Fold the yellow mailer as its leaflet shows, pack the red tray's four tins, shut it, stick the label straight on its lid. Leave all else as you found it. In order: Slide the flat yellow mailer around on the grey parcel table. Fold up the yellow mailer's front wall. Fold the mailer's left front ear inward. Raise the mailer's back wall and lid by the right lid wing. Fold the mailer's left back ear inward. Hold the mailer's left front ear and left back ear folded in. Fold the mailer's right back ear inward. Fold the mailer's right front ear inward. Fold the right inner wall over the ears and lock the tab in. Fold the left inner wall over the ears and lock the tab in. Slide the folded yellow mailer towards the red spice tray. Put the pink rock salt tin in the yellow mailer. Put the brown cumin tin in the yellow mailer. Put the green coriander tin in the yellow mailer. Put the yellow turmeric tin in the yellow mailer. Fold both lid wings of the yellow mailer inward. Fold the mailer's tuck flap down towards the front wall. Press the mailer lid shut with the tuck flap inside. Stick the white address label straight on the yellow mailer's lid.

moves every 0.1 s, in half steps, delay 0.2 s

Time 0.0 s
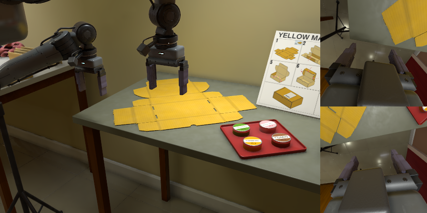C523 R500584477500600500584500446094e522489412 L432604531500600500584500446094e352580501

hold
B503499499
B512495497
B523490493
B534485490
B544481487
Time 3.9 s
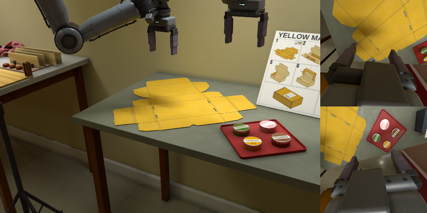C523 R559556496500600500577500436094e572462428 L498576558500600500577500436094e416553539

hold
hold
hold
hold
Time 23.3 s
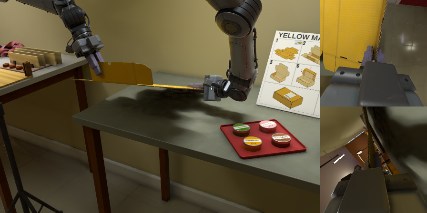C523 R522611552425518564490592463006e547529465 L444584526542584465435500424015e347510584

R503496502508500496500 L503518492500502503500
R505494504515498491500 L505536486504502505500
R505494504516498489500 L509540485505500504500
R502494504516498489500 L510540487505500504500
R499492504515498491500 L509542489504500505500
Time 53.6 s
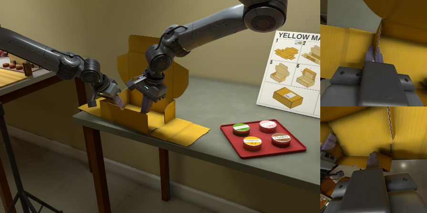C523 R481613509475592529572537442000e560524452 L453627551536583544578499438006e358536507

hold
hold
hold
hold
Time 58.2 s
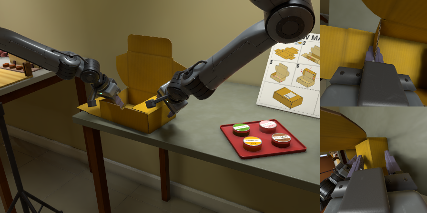C523 R497615517479565573556569455060e566527432 L452627551535583544579500438006e357537506

R498520496478504463497e471516538
R498520496476504466493e469516534
R502518494474502468500
R505518491472500468495
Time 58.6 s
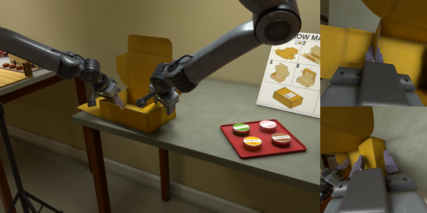C523 R496616517500575566568548445054e561529439 L452627551535583544579500438006e357537507

R506518489470498470500
R506518489472498471497
R503524490473498476500
R503532490474500485500
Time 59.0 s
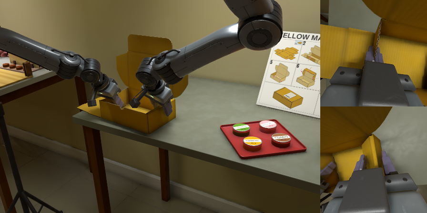C523 R496618517518584551576521438045e554533443 L452627551534583544579500438006e357537507

R503538490476500495500
R500538490482500501500
R502524491490500503500
R504508495496500502478
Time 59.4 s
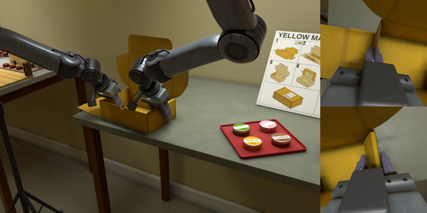C523 R496624516527590535578501437042e544541441 L452627551535583543579499438006e358537507

R513500490
R519500485
R517500488
hold
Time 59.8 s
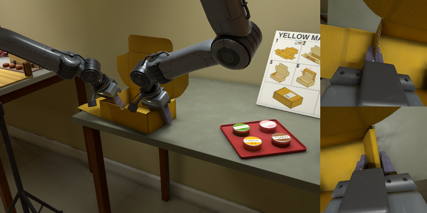C523 R496627515526592530578499437042e541542438 L452627551535583543579499438006e358537506

hold
R501498498500500500488
hold
R501500498
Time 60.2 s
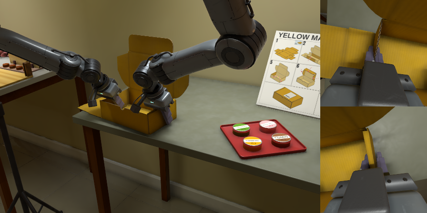C523 R498627513526592530578499437020e543542437 L453627550535583544579499438006e358537506

hold
R501500498501500498495
R501500498501500498504
hold
hold
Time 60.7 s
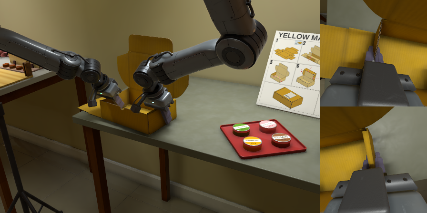C523 R498627513525592531578499437012e543542437 L453627551535583543579499438006e358537506

hold
hold
hold
R503504502508500493508
R505506506515500487500
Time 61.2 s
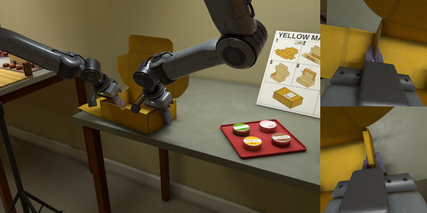C523 R498627513526592531578500437012e544542437 L453627550535583543579499438006e358537506

R507510508522500481508
R508514509523498480500
R507516508518498483508
hold
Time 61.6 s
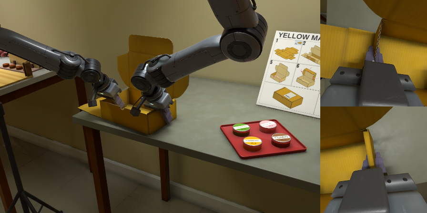C523 R499627514531587538578500437014e545539442 L453627550535583543579499438006e358536506

hold
R503520502510500490507 L498504499501500498512
L498502499501500498529
hold
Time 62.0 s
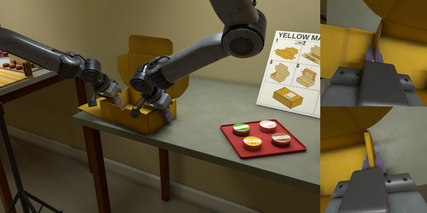C523 R499626515532586540578500437013e546538445 L453627550535583543579499438006e358537506

hold
hold
hold
L498502499
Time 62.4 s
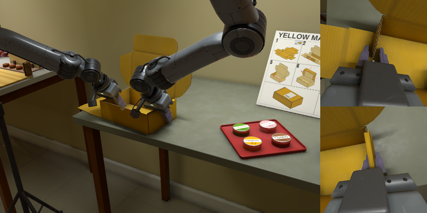C523 R499626515533585541578500437013e546537445 L453627550535583543579499438034e357537506

L498494499
L492458491
L485418486501500498497
L479406494498500496500e448454515
